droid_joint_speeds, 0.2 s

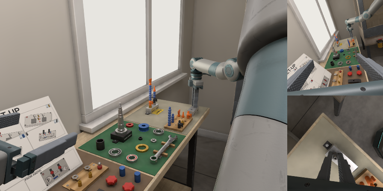R joints 46 26 14 39 7 -91 105, 663 -594 46, 0 1 -100, -73 68 1, 18. L joints -13 41 34 110 -63 80 -74, 453 397 329, 46 -86 -22, -89 -42 -19, 128. Torso joints 917. Base. Camera 37 539 525, 65 -69 -31, -73 -68 -1

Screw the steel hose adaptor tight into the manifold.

[0.01, -0.11, 0.35, 0.05, -0.35, -0.03, 1.73, 1.00, 0.00, 0.00, 0.00, 0.00, 0.00, 0.00, 0.00, 0.00, 0.000, 0.000, 0.000, 0.00]
